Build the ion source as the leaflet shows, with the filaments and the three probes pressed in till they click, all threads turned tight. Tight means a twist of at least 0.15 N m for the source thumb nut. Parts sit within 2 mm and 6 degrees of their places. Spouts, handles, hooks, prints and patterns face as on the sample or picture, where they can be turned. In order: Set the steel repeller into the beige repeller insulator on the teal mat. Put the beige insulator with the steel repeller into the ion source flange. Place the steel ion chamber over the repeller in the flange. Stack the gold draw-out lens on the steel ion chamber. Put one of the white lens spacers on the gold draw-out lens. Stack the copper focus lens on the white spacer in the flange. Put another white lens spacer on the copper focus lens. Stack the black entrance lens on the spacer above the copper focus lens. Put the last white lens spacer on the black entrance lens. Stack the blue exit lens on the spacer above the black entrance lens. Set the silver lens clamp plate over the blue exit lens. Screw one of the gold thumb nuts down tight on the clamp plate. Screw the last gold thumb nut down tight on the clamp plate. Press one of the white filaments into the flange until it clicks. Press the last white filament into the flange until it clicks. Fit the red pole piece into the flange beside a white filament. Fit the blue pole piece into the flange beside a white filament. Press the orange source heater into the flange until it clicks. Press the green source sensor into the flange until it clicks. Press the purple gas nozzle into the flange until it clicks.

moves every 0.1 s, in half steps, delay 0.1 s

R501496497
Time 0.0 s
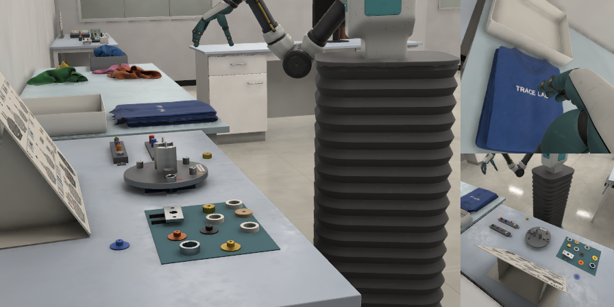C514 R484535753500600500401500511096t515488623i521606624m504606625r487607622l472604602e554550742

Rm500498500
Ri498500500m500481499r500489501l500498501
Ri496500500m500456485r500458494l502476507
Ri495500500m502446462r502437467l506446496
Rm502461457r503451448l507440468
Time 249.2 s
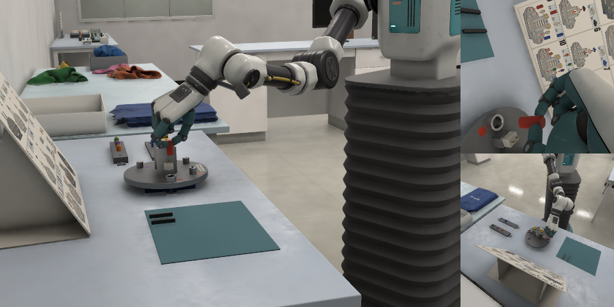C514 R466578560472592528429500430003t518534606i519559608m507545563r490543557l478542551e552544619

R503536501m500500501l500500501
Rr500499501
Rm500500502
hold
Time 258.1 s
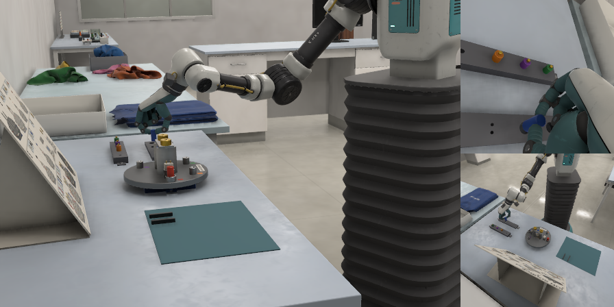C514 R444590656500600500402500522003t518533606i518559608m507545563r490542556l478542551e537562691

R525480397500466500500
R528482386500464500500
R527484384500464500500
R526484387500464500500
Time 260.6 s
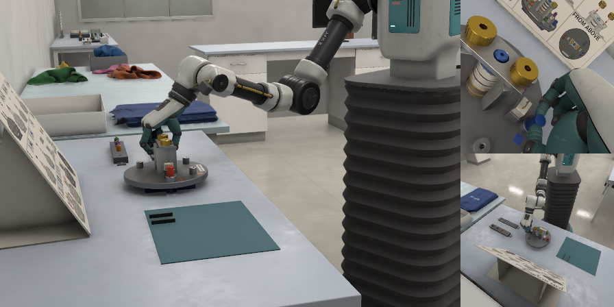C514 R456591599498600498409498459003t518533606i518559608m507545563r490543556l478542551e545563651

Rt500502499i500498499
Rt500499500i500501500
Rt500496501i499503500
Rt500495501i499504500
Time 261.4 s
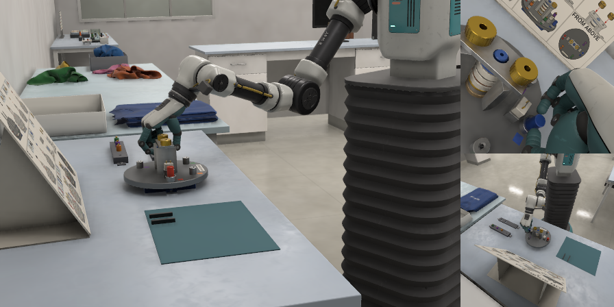C514 R456591599498600498409498459010t518529606i518564608m507544565r490542558l478541552e545563651

Rm500500506l500499504
R503494498m500501504r500500504
R503484498m500501503r500500502l500500502
R503470501r500500502
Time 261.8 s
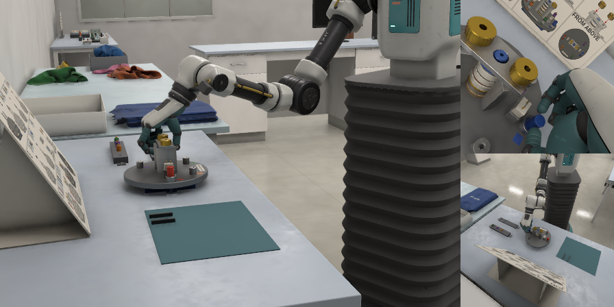C514 R456591599498600498409498459010t518529606i518565607m507543573r490540564l478540557e545563651

R497452507500496500500r500500502l500500502
R487446517500494500500
R466464544500492500500
R444492570502492499500l501499501
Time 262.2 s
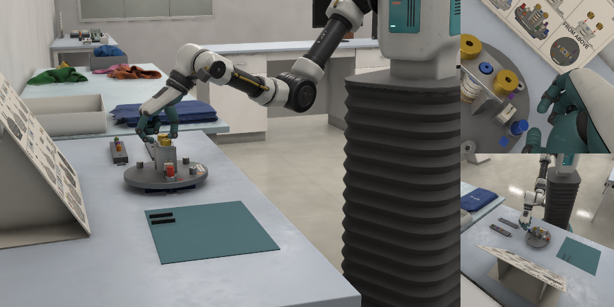C514 R455583601498600498410498456010t518529607i518565607m507544574r490540566l478540559e542562652

R429508589502490499500
R427510592502490499500
R429510591500490500500
R429510589500490500500
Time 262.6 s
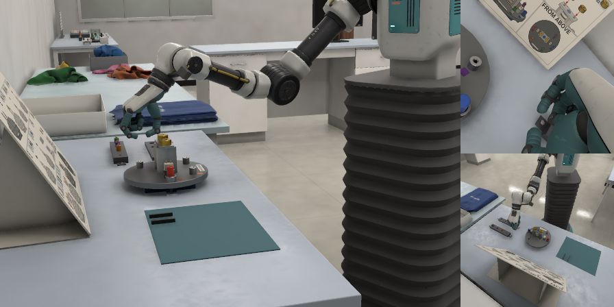C514 R441585617499600500413499451010t518529607i518565607m507544574r490540566l479539560e532558664

R429508589500490500500
R432508585500492500500
R440508575500492500500
R456506559501494502500
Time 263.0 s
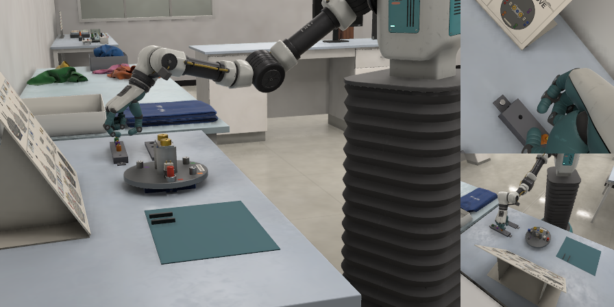C514 R427587634500600499416500445010t518529607i518565607m507544574r490540566l479539560e523549673

R475500536
hold
R503494501500500500500
hold
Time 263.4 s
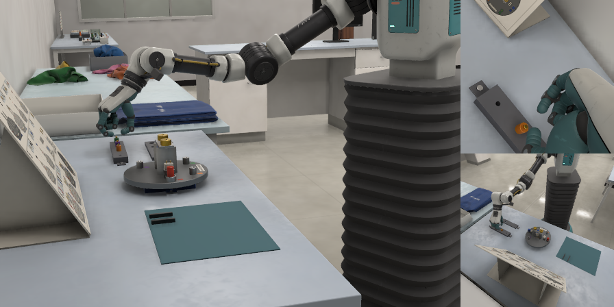C514 R422588640500600500418500443010t518529607i518565607m507544574r490540566l479539560e519544674

hold
R503506501t500501500i500499500
R501516502t500505498i500496498m500500499r500500498l500501498
R500520500t500502500i500499500m499500500r499500500l500500499
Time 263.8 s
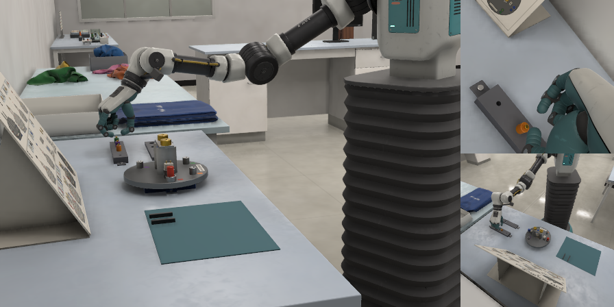C514 R422589640500600500418500443010t518530607i518565607m507544574r490540566l479539560e519544674

R502518499t500505498i500496499m500500499r500500498l500500499
R503516501t500501501i500498501m500500501r500500501l500500501
R503514501t500501499i500497499m500500501r501500500l501500500
R504508500t500499501i500500501r500500501l500500501
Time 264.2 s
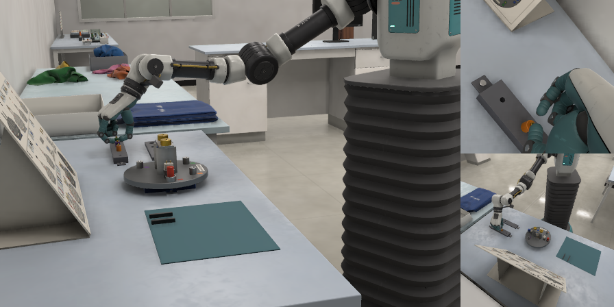C514 R422594641500600500418500443003t518534606i518561607m506543573r490540565l479539559e519544672

R504500500t500502499i500497499m500500499l500500499
Rt500499501i500501501m500500501l500500501
Ri500501501m500500501
Ri500501501
Rt500504500i501495500
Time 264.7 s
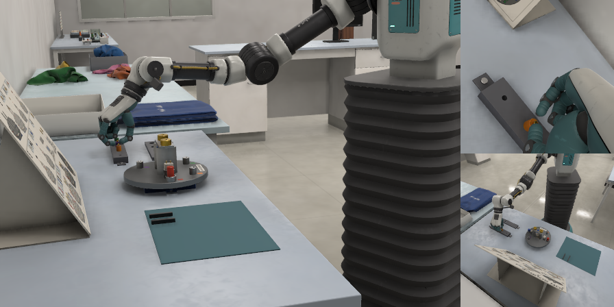C514 R422595640500600500418500443004t518533606i518561608m506543574r490540566l479539560e519544672

hold
Ri500495500
Ri500495500
Rt500501500i500495500
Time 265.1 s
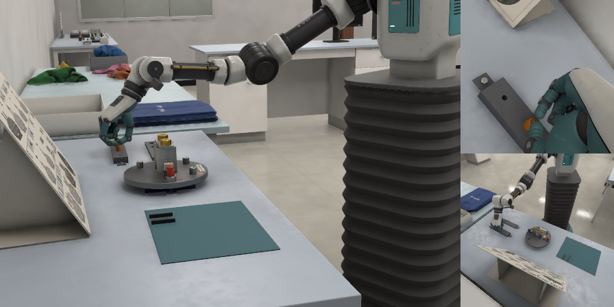C514 R422595641500600500418500443000t518537606i519556608m506543574r490540566l479539560e519544672

Rt500502500
Rt500501499i501497498m500500499l500500499
Rt500502498i501497497m500500497r500500498l500500498
Rt500504497i501495497r500500497l500500497
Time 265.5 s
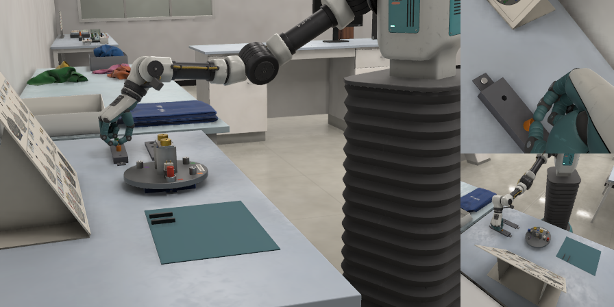C514 R422595641500600500418500443000t518537607i519553608m506543574r490540566l479539560e519544672

Rt501505498m500500497r500500497
Rt501506498i501495498m500500497r500500497l501501498
Rt501507497i501494497m500500497r500501498l501501498
R504494500r500501498
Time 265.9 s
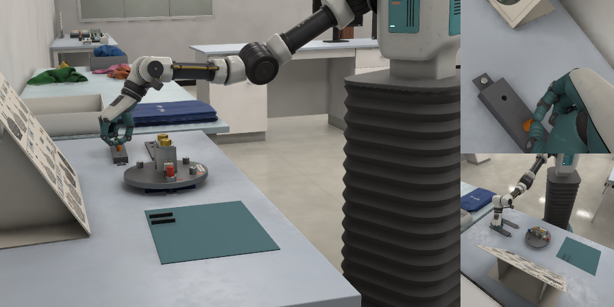C514 R422595641500600500418500443000t518537606i519553608m507543570r490540562l479540556e519544672

R504490500t501508496i501493496m500501498r500501498l500501498
R503484501
R503478501t501509495i502492495m500501498r499501498l500500498
R503474501
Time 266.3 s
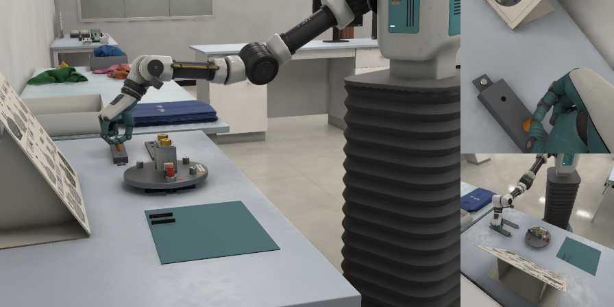C514 R422593641500600500418500443000t518537607i519553608m507544567r490541560l479541554e519544672

R504474500t501510494i500490494m500500498r500501498l500500499
R503472501500498500500t502511494m500500498l500501499
R503466501500492500500t503512493i498489493m500500498r500501498l500501499
R507454496500484500500
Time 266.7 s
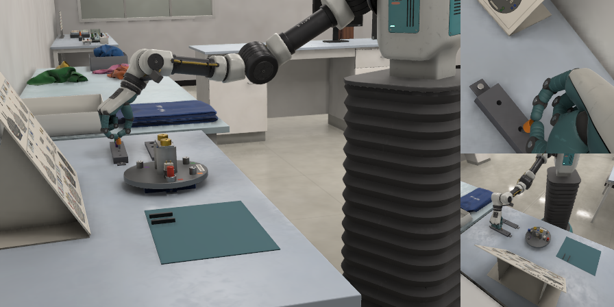C514 R422589640500600500418500443000t517538606i521553609m507545565r490542558l478541552e519543673

R515438486500474500500
R531436465500464500500
R548448444500460500500
R564464427500458500500m500500499r500500499l500500499
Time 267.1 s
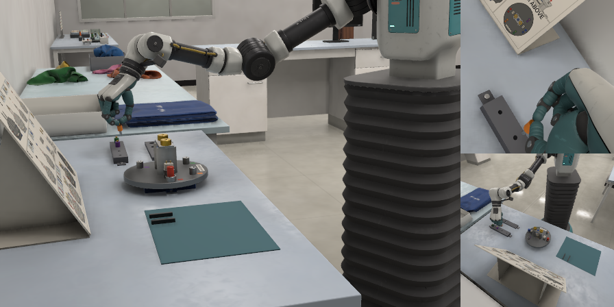C514 R425579636500600500430500428000t518538606i519553609m507545564r490543557l478542552e517541674

R569470420500458500500
R569470420500458500500
R567470421499458498500
R567470421499458498500
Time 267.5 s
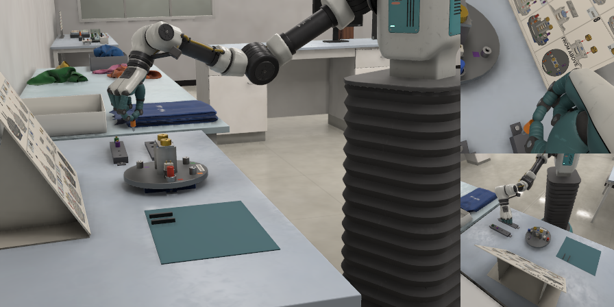C514 R437574621499600500453500412000t518538607i519553609m507545563r490543556l478542551e519544671

R567470421499458498500
R567470421500458500500
R567468421500458500500
R567468421500458500500
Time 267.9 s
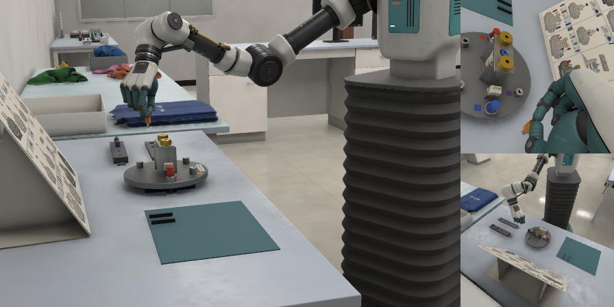C514 R449569606500600500479500402000t518538607i519553609m507545563r490543556l478542551e521544662

R567470421500458500500
R568472422499458498500
R567470421499458498500
R567470421500460500500
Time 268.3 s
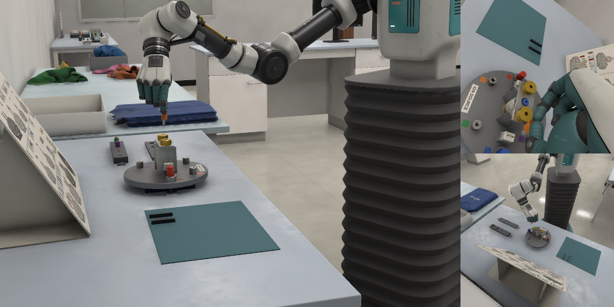C514 R462564590500600500507500400000t518538607i519553609m507545563r490543556l478542551e523542650

R567470421500458500500
R564482427500460500500
R554500438500464500500
R541528455500474500500
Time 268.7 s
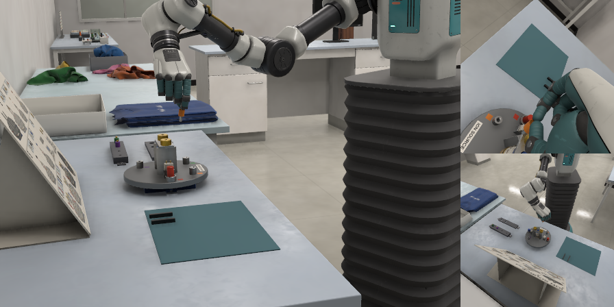C514 R474560575500600500534500406000t518538607i519553609m507545563r490543556l478542551e526536637

R524552474
R513570490
R506578499
R503574501
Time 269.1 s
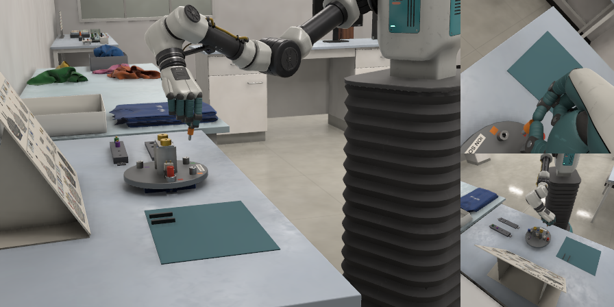C514 R478569571500600500542500409000t518538607i519553609m507545563r490543556l478542551e530536632

R503568501
R504548500
R504524500
R503504501
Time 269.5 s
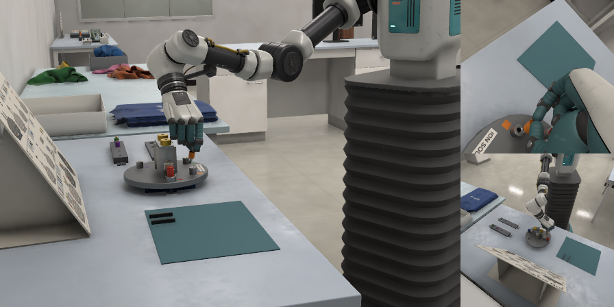C514 R478583571500600500542500409000t518538607i519553609m507545563r490543556l478542551e531539633

hold
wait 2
R503498501498500492500
R502500499497500483500
R500502500497500483500
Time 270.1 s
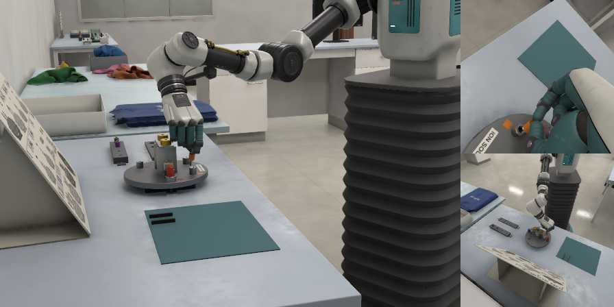C514 R478584571502600499542499409000t518538607i519553609m507545563r490543556l478542551e531539633

R503502501497500488500t503512494i503488491
R505506501
R505510501
R504514502502500499500
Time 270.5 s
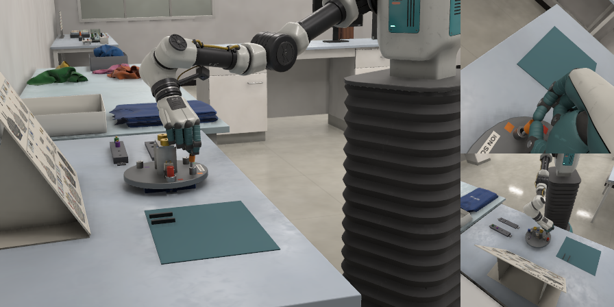C514 R478584570511599498541493409000t518538606i519553609m507545563r490543556l478542551e527532633

R505518504
R505518504
hold
hold
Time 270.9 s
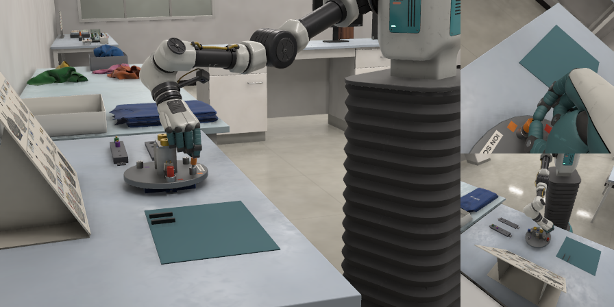C514 R478586570511599498541494409000t518538606i519553608m507545563r490543556l478542551e527530632

hold
R507510503
R505516504
R505522504
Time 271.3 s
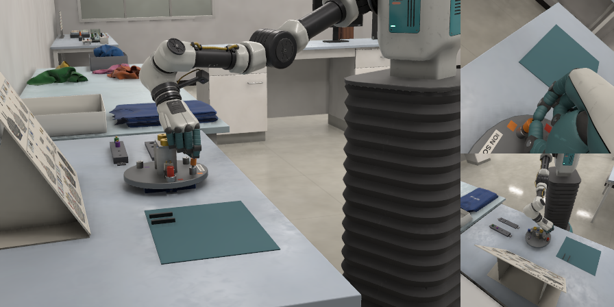C514 R478587570511599498541493409000t518538606i519553608m507545563r490543556l478542551e527531632

R506526506
R506532506
R507538508t500511495i502488494
R510540508502500499500
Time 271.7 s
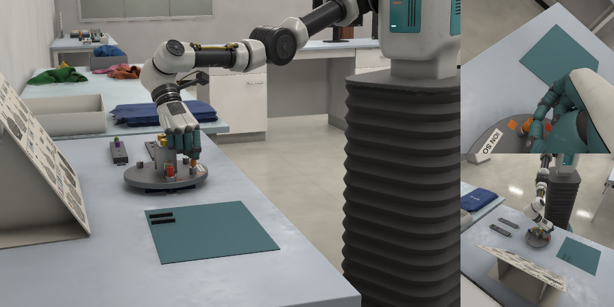C514 R477588570511599497541493409000t518538606i519553607m507545563r490543556l478542551e526528631

R512538509
R514538508
hold
hold
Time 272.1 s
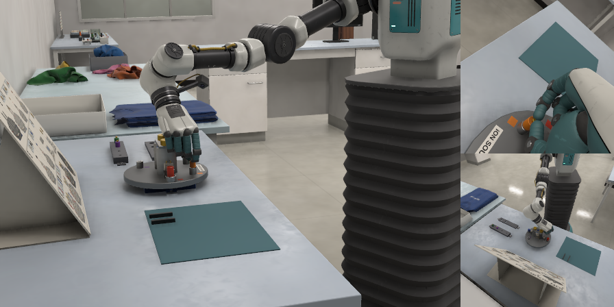C514 R477589570510599496541492409000t518538605i520553607m507545563r490543556l478542551e526527631

hold
R511526507
R510514506
R507502503
R505494501
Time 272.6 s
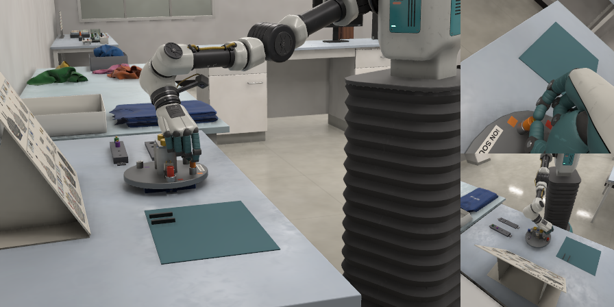C514 R477589570511599497541493409000t518538605i520553607m507545563r490543556l478542551e526527631

R505490501
R505486501
Rt501510494i501490493
Rt501509495i501491493
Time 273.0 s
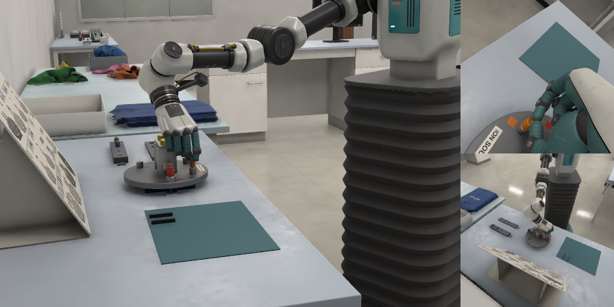C514 R477588570511599498541494409000t518538607i520552609m507545563r490543556l478542551e526528631

Rt501510494i501490492
Rt502511493i502489491
Ri502488491
Rt501506497i501494496
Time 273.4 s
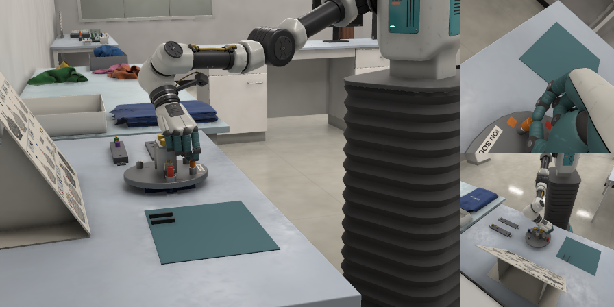C514 R477588570511599498541494409000t517538607i520552609m507545563r490543556l478542551e526529632

Rt501500500i501500500
R505490501t500498500i500502500
Rt500496500i500505500
Rt500493500i499510500m500499503r500499502l500499501
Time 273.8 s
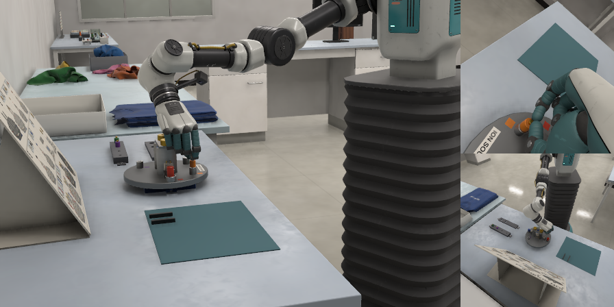C514 R477587570511599498541493409000t518538607i520553609m507545563r490543556l478542551e526529632

Rt500496500i499507499m500500506r500497503l501497503
Rm500499507r500498506l501498505
Rt500501499m500500506l501499503
Rm500500505r500500503l500500502
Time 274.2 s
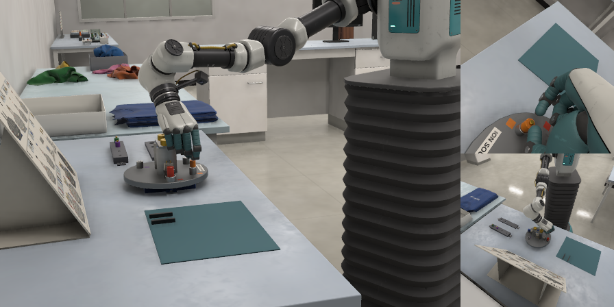C514 R477587570511599498541494409005t517532607i519561609m507544568r490540559l478539553e526529632

Rr500500502l500500502
R505488501r500500502
R505476501r500500502l501500502
R504458502500506500500r500500502l501500502
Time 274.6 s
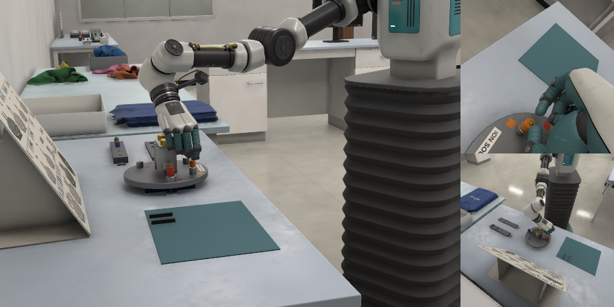C514 R477587570511599498541494409004t517533606i519561608m507544574r490540563l478539557e526529632

R504440502500516500500r500500502
R505424504501524502500l500500501
R500418512503530501500m500500501l500500501
R488422523503536501500
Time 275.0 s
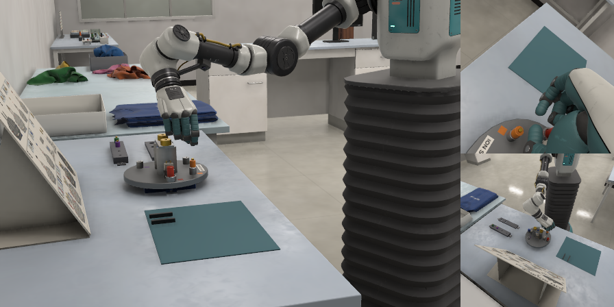C514 R477577571510599497533494406004t517533606i519561608m507544574r490540566l479539559e528537635

R472448547503540501500
R459480568504540502500
R446504586504540502500
R441516593504540502500
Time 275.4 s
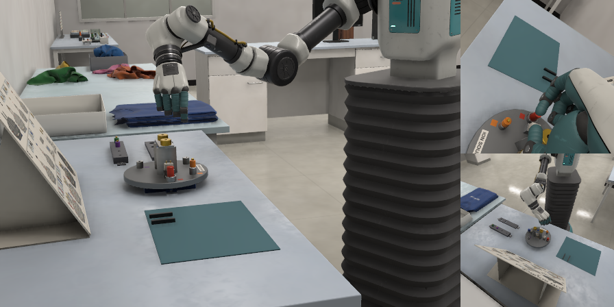C514 R472567579509600497508496400004t517533606i519561608m507544574r490540566l479539560e528543642

R439522597503540501500
R440522599501540502500
R439520597502540503500
R439522597504540502500
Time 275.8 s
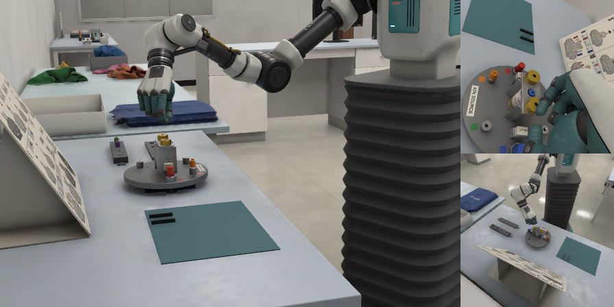C514 R460571597507600496482498402004t517533606i519561608m507544574r490540566l479539560e525548657

R439522597504540502500
R439522597504540502500
R439522597504540502500
R439522597502540503500
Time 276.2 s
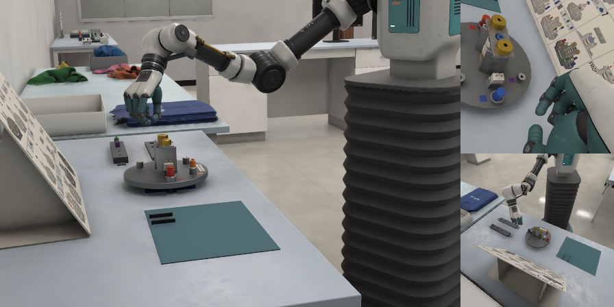C514 R448576616505600497456499410004t517533606i519561608m507544574r490540566l479539560e523550672

R439522597502540503500
R439522597504540502500
R441520596504540502500
R441522596504540502500
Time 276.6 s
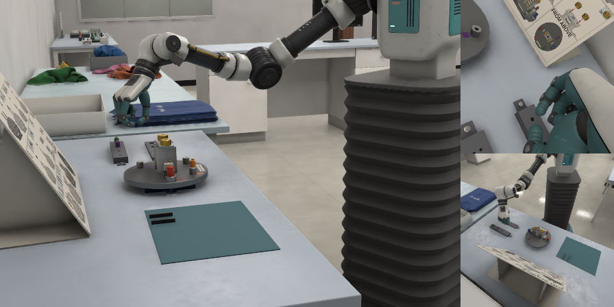C514 R435581635503600498434500425004t517533606i519561608m507544574r490540566l479539560e522548682

R441522596504540502500
R441520596502540503500
R444518587502538503500
R453514574504532502500
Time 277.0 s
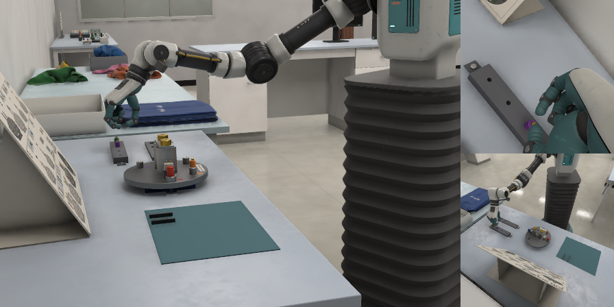C514 R423586653502600499416501445004t517533606i519561608m507544574r490540566l479539560e520544685

R474508546504520502500
hold
hold
hold
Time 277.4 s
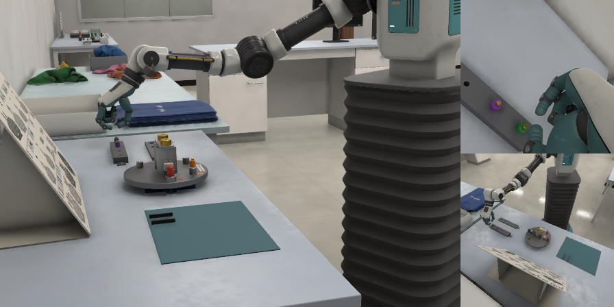C514 R416588664500600500409500459004t517533606i519561608m507544574r490540566l479539560e517540684

hold
hold
R502504499
R502514499
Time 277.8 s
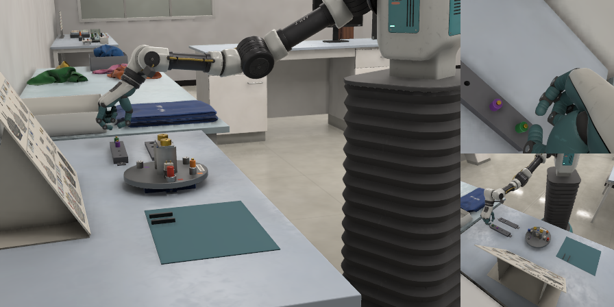C514 R416589664500600500409500459004t517533606i519561608m507544574r490540566l479539560e517541684

R502520499
R504518500
R504514500
R504514500
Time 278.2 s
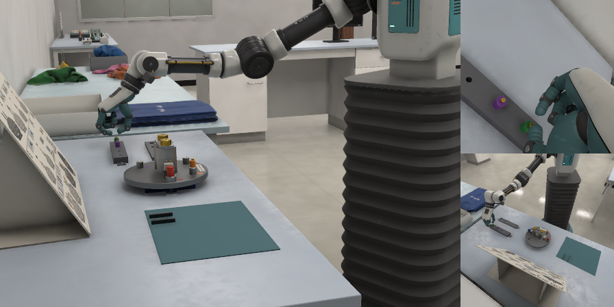C514 R416593663500600500409500458004t517533606i519561608m507544574r490540566l479539560e517540682

R504508500
hold
hold
hold
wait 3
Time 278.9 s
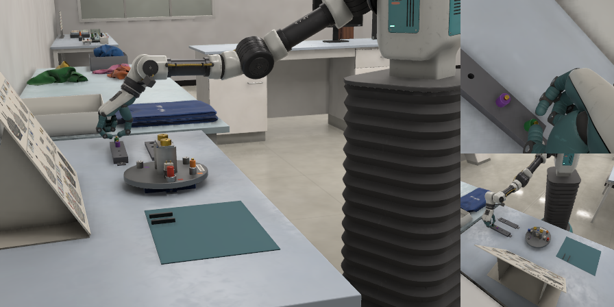C514 R416595663500600500409500459004t517533606i519561608m507544574r490540566l479539560e517541681

hold
Rt500504500i500494499
hold
Ri500495500
Ri501495500
Rt500501500i501495500
